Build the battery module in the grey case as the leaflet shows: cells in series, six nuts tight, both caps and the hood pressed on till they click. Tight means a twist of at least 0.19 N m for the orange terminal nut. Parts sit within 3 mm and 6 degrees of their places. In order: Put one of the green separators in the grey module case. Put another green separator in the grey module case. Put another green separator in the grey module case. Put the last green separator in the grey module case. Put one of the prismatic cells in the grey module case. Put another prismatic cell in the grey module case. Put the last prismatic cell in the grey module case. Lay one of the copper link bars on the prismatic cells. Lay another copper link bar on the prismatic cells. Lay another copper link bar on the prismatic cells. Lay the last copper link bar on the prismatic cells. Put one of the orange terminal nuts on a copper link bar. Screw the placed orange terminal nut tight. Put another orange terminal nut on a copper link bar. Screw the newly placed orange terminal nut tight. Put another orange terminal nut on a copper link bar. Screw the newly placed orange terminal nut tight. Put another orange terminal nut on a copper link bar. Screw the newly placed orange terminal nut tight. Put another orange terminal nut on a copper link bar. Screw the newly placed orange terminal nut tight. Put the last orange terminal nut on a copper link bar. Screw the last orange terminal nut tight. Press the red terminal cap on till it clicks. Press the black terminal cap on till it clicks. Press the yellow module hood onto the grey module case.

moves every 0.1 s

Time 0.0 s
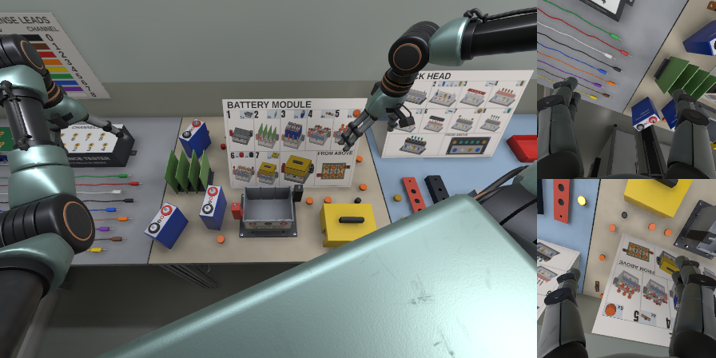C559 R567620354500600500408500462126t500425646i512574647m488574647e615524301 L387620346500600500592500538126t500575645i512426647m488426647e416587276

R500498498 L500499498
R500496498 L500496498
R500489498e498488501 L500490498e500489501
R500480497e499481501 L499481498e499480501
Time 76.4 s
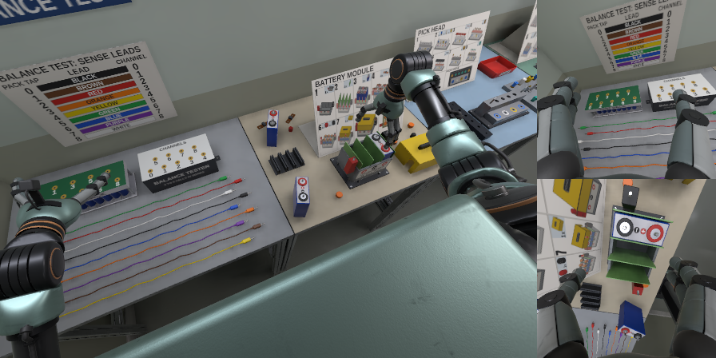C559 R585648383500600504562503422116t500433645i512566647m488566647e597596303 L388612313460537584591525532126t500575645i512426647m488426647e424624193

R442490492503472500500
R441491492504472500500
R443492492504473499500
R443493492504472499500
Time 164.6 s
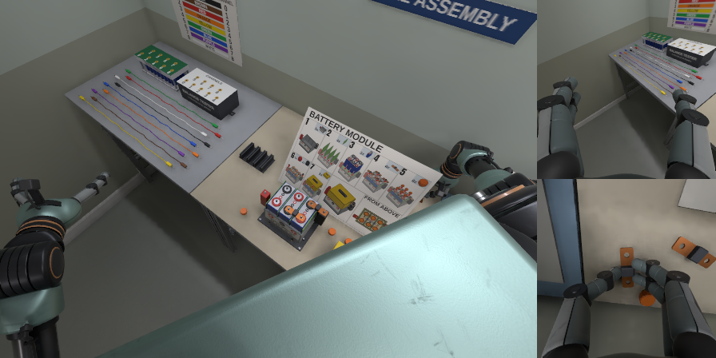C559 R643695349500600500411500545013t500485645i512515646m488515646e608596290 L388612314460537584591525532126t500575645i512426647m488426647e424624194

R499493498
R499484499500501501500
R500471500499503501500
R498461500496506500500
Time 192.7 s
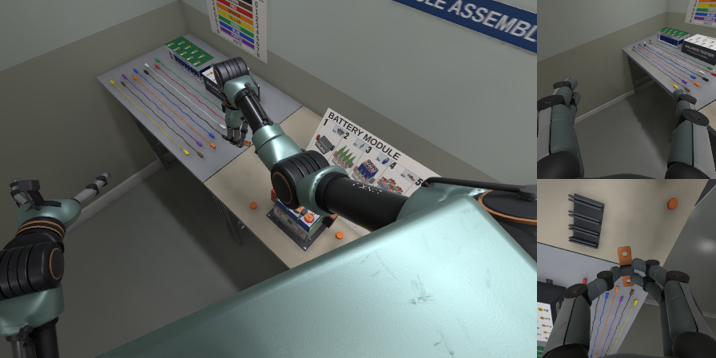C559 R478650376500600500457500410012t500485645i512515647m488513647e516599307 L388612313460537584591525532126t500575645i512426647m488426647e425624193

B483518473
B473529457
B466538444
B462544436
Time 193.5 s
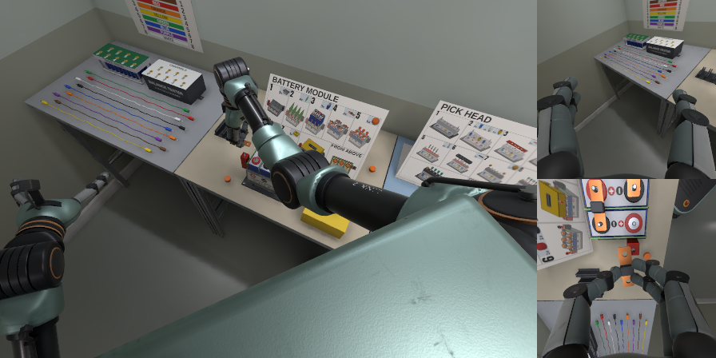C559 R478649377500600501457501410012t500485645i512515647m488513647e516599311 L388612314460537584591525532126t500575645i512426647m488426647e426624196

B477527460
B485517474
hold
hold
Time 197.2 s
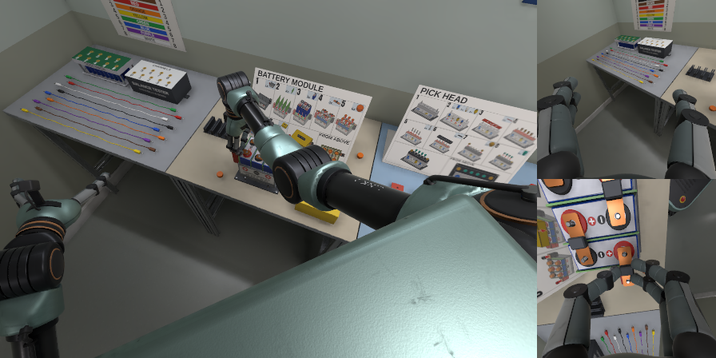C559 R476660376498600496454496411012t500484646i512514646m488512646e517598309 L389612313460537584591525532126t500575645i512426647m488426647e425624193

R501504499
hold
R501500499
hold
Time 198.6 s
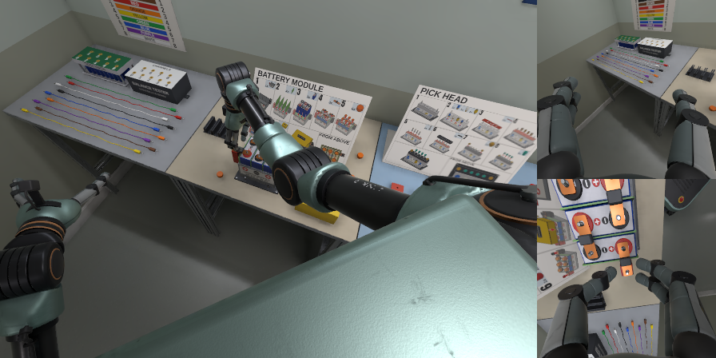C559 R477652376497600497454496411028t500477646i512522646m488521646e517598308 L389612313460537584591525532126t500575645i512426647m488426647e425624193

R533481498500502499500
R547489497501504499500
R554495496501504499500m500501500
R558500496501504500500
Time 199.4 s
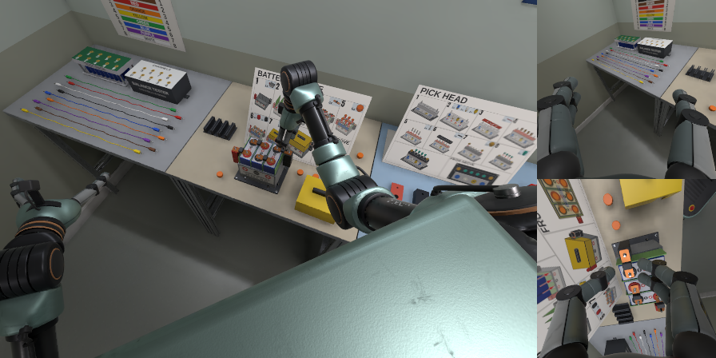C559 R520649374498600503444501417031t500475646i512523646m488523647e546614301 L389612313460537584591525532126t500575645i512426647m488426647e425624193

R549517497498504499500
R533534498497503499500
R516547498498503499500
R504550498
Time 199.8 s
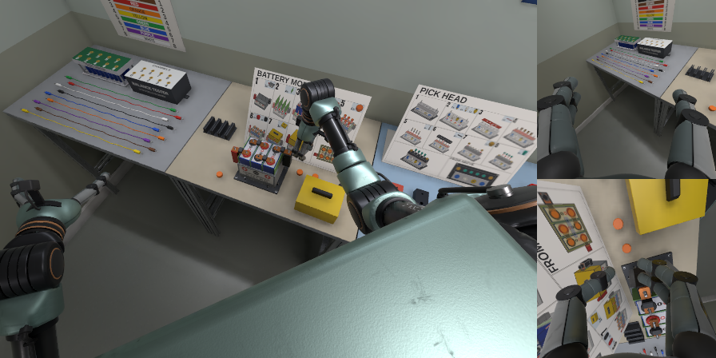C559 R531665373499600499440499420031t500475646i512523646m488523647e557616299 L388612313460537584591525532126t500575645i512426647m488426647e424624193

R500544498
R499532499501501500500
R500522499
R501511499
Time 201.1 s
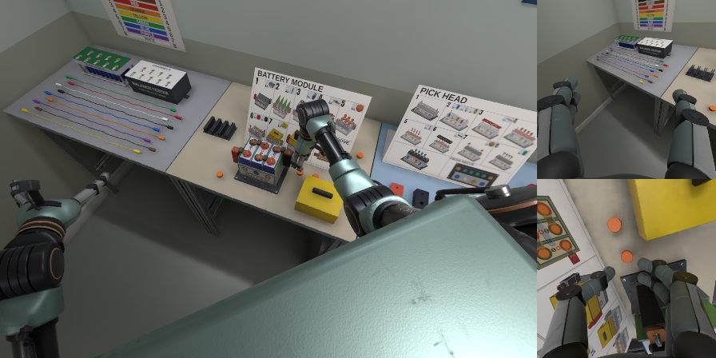C559 R531678373499600500439499421031t500475646i512523646m488523647e555618297 L388612313460537584591525532126t500575645i512426647m488426647e425624193

R500501499
R500504500
R501509500
R501513499
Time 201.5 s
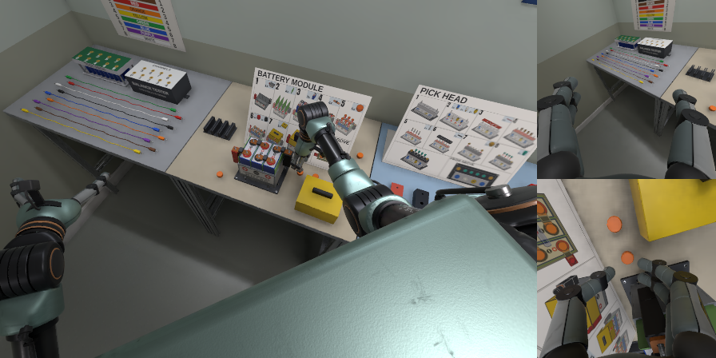C559 R531681373499600500439499420031t500475646i512523646m488523647e555617297 L388612313460537584591525532126t500575645i512426647m488426647e425624193

R501516499
R500518499
R500519499
R500518499501500499500t500505499i500497500m500496500
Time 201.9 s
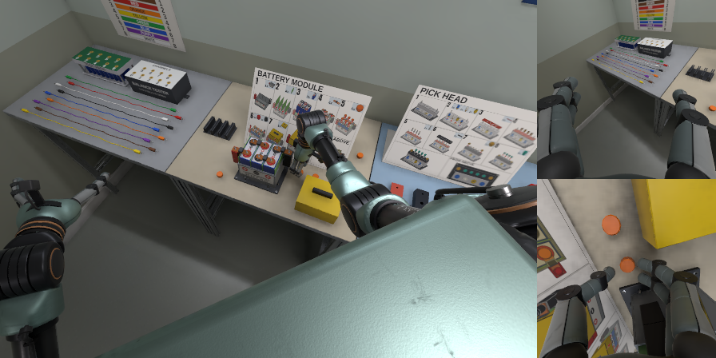C559 R531689373500600500439499421031t500475646i512523646m488523647e554617298 L388612313460537584591525532126t500575645i512426647m488426647e425624193

R501514499t500506499i500496500m500495500
R501509499t500506500m500495500
R501505499t500505500i500496500m500495500
Rt500504500i500496500m500495500
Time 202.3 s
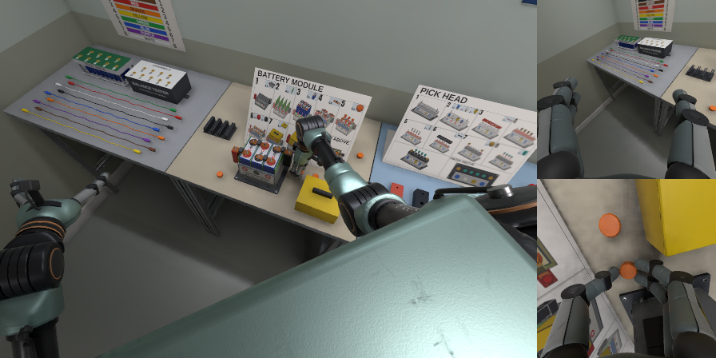C559 R532693373500600500439500421019t500482645i512518646m488518647e552617298 L388612313460537584591525532126t500575645i512426647m488426647e425624193

Rt500505500i500496500m500495500
Rt500501500i500501500m500499500
Rt500504498i500498499m500497498
Rt500508496i500495498m500494497
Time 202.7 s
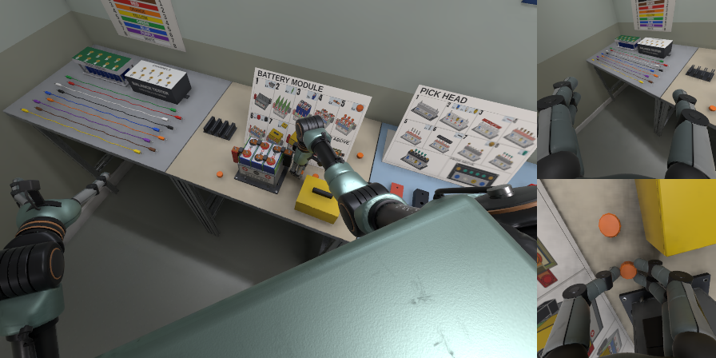C559 R532693373500600500439500421017t500483645i512518646m488517647e552617298 L388612313460537584591525532126t500575645i512426647m488426647e425624193

Rt500511496i500492498m500492497
Rt500510496
Ri500492498
Ri500492497m500492497
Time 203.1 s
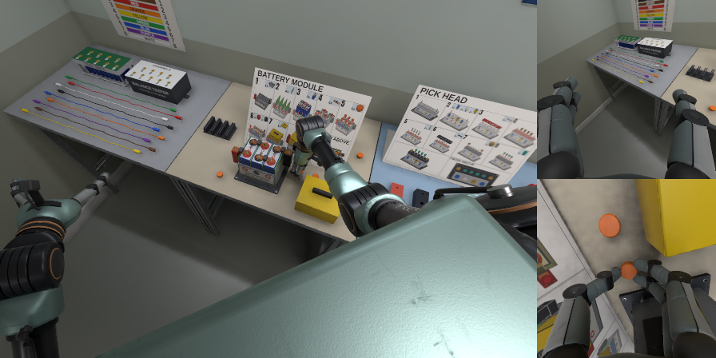C559 R532693373500600500439500421015t500485645i512517646m488516646e552617298 L388612313460537584591525532126t500575645i512426647m488426647e425624193

R500497499
R500492499
R500484499
R501472499500497500500
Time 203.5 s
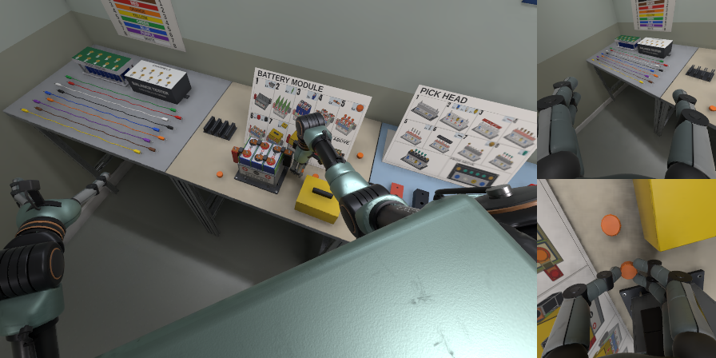C559 R531689373500600500440500420015t500485645i512517646m488516646e553617297 L388612313460537584591525532126t500575645i512426647m488426647e425624193

R501462499500494500500
R500451500500492500500
R499443500500490500500
R497439500499487500500
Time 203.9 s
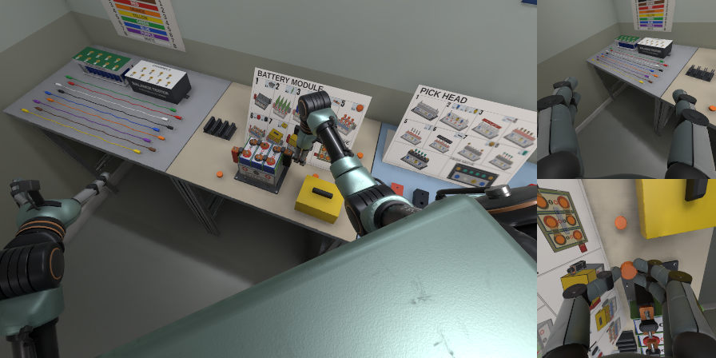C559 R531668373500600501450501413015t500485645i512517646m488516646e556617297 L388612313460537584591525532126t500575645i512426647m488426647e425624193

R492440501499484500500
R474452505499477500500
R456468509500469500500
R449486510499466500500
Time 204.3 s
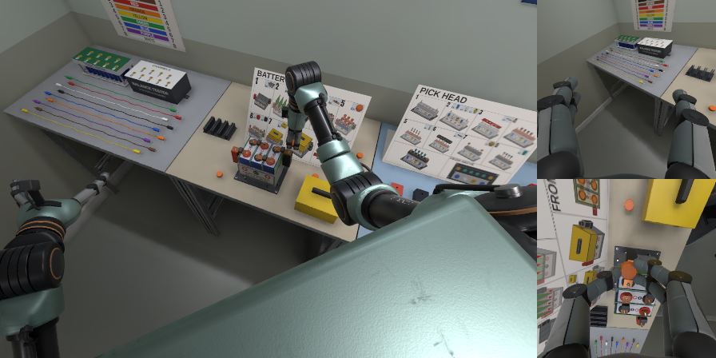C559 R518651376500600500485500401015t500485645i512517646m488516646e547614303 L388612313460537584591525532126t500575645i512426647m488426647e424624193

R454499509500470500500
R470509506500479500500
R485513502500487500500
R497509500
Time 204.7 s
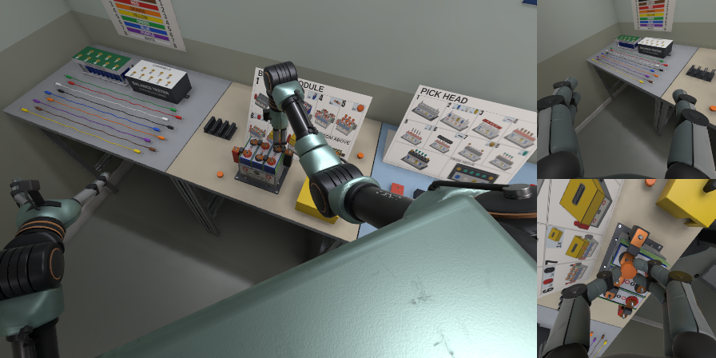C559 R508655379501600499513499401015t500485645i512517646m488516646e537609306 L389612313460537584591525532126t500575645i512426647m488426647e425624193

R501504499
R501500499501500501500
hold
hold
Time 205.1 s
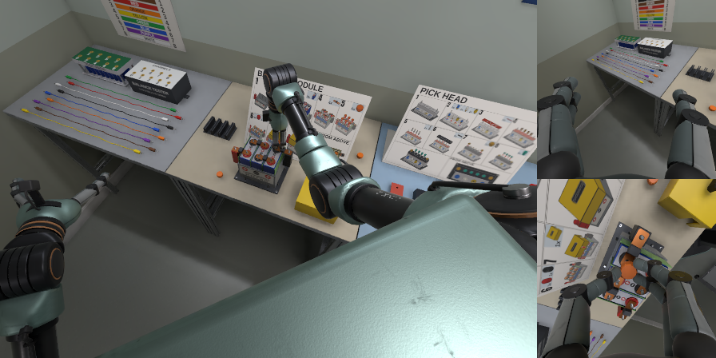C559 R507655379500600500513500401015t500485645i512517646m488516646e536610306 L389612313460537584591525532126t500575645i512426647m488426647e425624193

hold
R501501500
R502502500
R501502500
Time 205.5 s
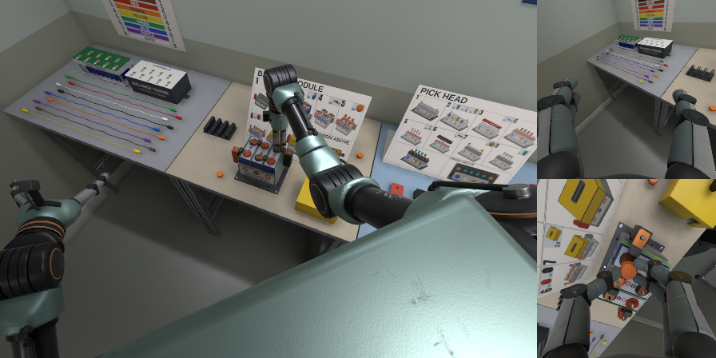C559 R508656379500600500513500401015t500485645i512517646m488516646e536610306 L389612313460537584591525532126t500575645i512426647m488426647e425624193

R501502499
R500503499
R501504499
R501504499
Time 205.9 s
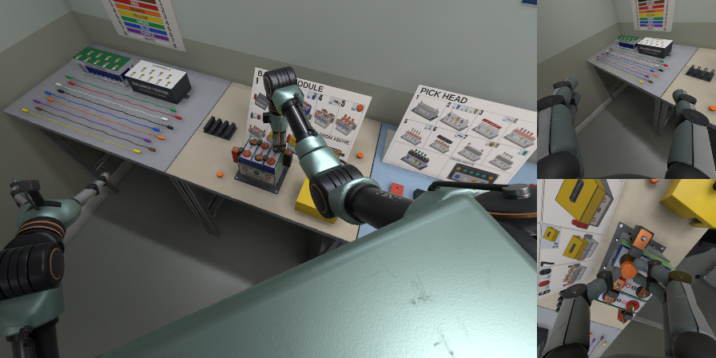C559 R508658379500600500513500401015t500485645i512517646m488516646e537610306 L389612313460537584591525532126t500575645i512426647m488426647e425624193

R501503499
R500502499
hold
hold
R501499499500523500500t500508497i500492497m500493498
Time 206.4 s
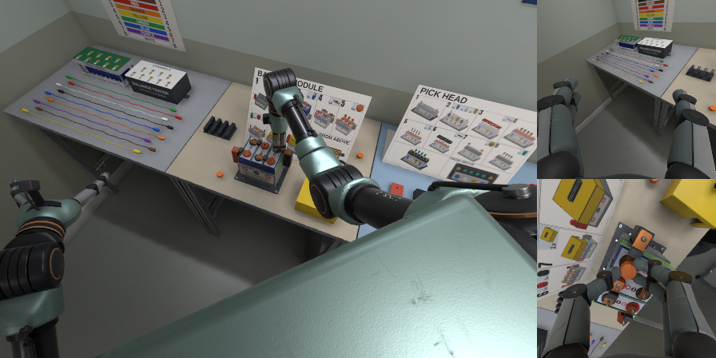C559 R507658379500600500513500401015t500485645i512517646m488516646e536610306 L388612313460537584591525532126t500575645i512426647m488426647e425624193

R501499499500547500500
R502499499500557500500
R502499499500559500500
R501499498500558500500
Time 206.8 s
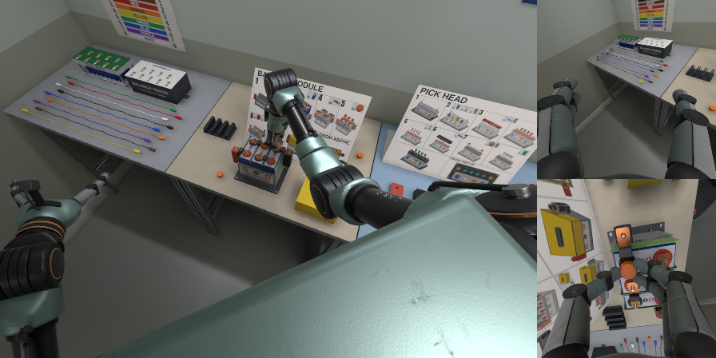C559 R508658379500600500443500418015t500484645i512517646m488516646e537610305 L388612313460537584591525532126t500575645i512426647m488426647e425624193

R501499498500560500500
R500499498500560500500i500493498m500494499
R500499498500559500500
R500499498500558500500
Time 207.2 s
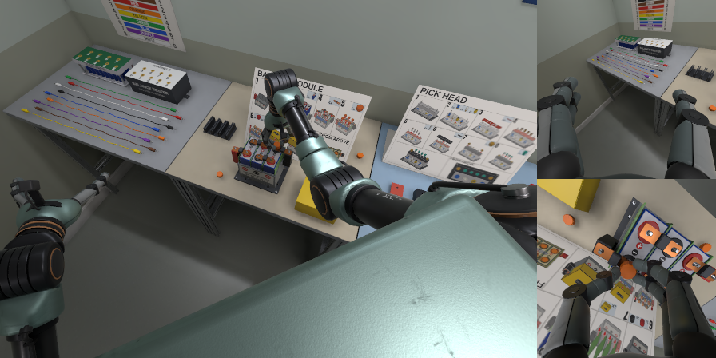C559 R508658379500600500400500490015t500484645i512516646m488516646e537610305 L388612313460537584591525532126t500575645i512426647m488426647e425624193

R500499498500558500500
R499499498500560500500
R499499498500559500500
R499499499500559500500
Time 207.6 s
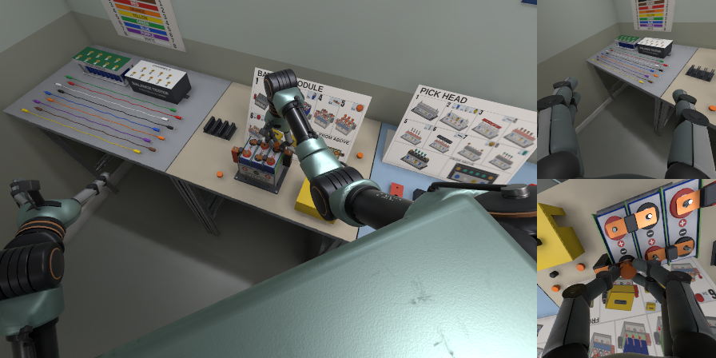C559 R508658378500600500427500568015t500484645i512516646m488515647e537611305 L388612313460537584591525532126t500575645i512426647m488426647e425624193

R499499499500559500500
R499498499500560500500
R499498500500559500500
R499498500500559500500
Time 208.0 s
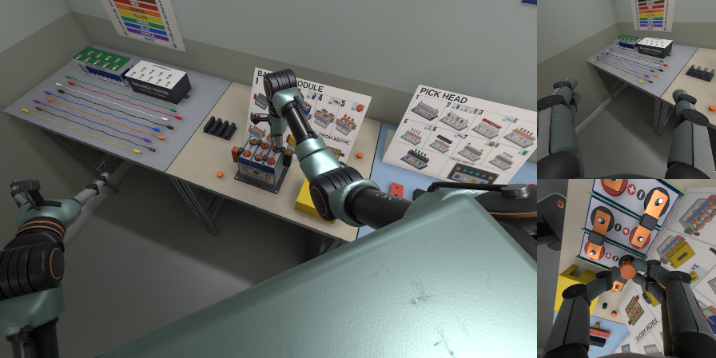C559 R508658378500600500503500600015t500483645i512516646m488515647e536611305 L388612313460537584591525532126t500575645i512426647m488426647e425624193

R499498500501559500500
R499498500501559500500
R500498500501559500500
R500498501500559500500
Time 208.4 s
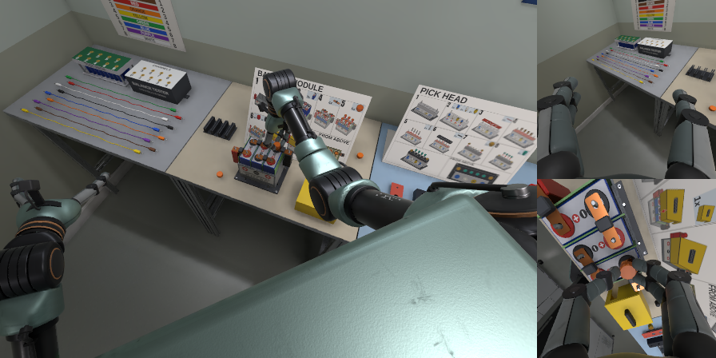C559 R507658378500600500577500564015t500483645i512516646m488516647e536611305 L388612313460537584591525532126t500575645i512426647m488426647e425624193

R500498501500559500500
R500498501500560500500
R500498500501559500500
R501498500501560500500
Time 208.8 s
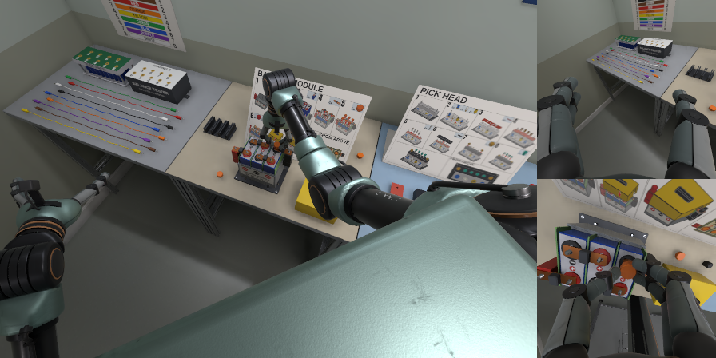C559 R507658379500600500599500483015t500484645i512516646m488516647e536610305 L389612313460537584591525532126t500575645i512426647m488426647e425624193

R501498500500558500500
R501498500500558500500t500508497i500495498
R501498500500526500500t500504499i500498499m500497499
R501497499500480500500t500499500i500501500m500501500
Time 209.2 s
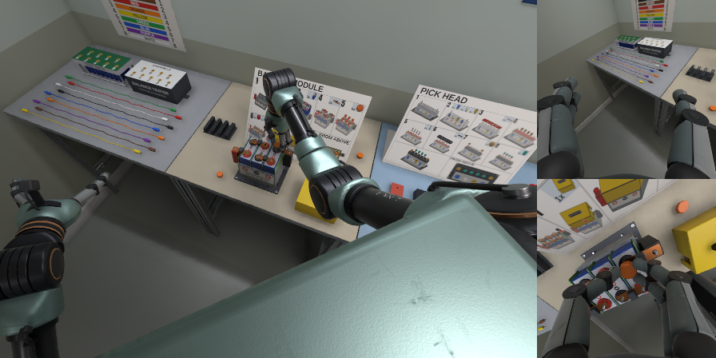C559 R507658379500600500566500425016t500484645i512517646m488516647e536610305 L389612313460537584591525532126t500575645i512426647m488426647e425624193

R501496499500450500500t500498500i500501500m500502500
R501495498501441500500t500497500i500502500m500503500
R500497498500441500500t500497500i500503500m500503500
R501499498500440500500i500501500
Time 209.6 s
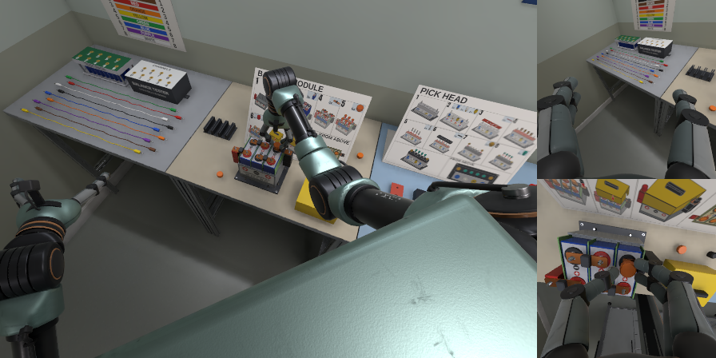C559 R507657379500600500600500492021t500481646i512519646m488519647e536610305 L389612313460537584591525532126t500575645i512426647m488426647e425624193

R501499498500440500500t500498500i500501500m500502500
R501500498500440500500
R501499498500440500500t500499500i500501500
R501499498500441500500t500499500
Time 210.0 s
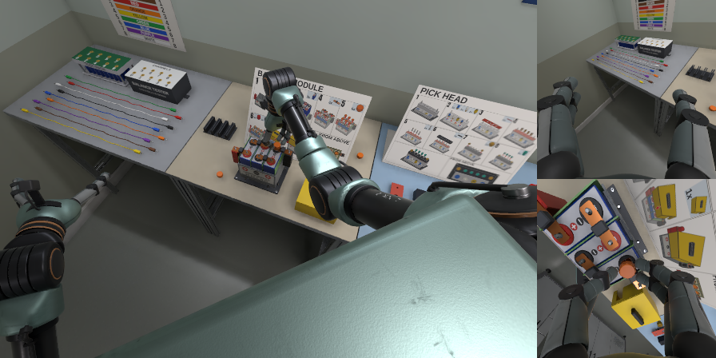C559 R507657378500600500571500571025t500479646i512520646m488521647e536610305 L389612313460537584591525532126t500575645i512426647m488426647e425624193

R501499498500441500500
R501499499500441500500
R502499499500440500500
R502499499499441500500
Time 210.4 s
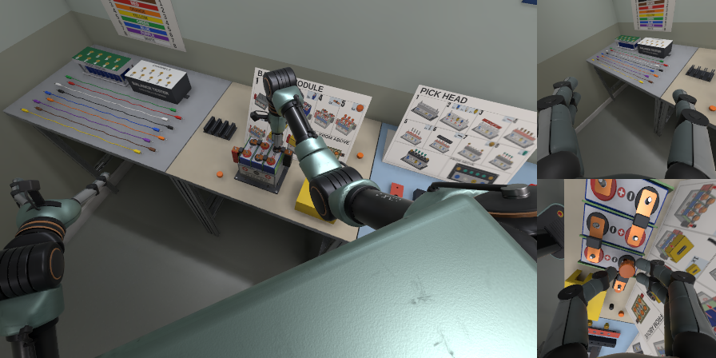C559 R508657378500600500493500600026t500478646i512520646m488521647e537611305 L389612313460537584591525532126t500575645i512426647m488426647e425624193

R501499499499441500500
R501498500500440500500
R501499500500442501500
R502499500500442500500
